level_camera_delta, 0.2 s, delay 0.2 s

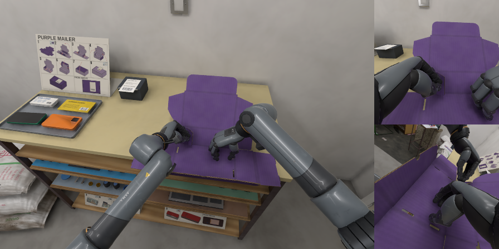R 138 574 412, 8 100 -4, -98 9 17, 30, tips 16 24 124, 26 71 125, 6 70 124, -15 70 121. L -3 535 476, 63 74 24, 16 18 -97, 0, tips 16 -41 122, 24 -52 125, 6 -51 124, -13 -52 121. Base. Camera 1445, 0 70 71, 100 0 0

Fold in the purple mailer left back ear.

R502512498498500498505t500500500i500505501m500506502r500500500 L501472502500499500500t500499500i500501499m500501500r500500500 B500500500
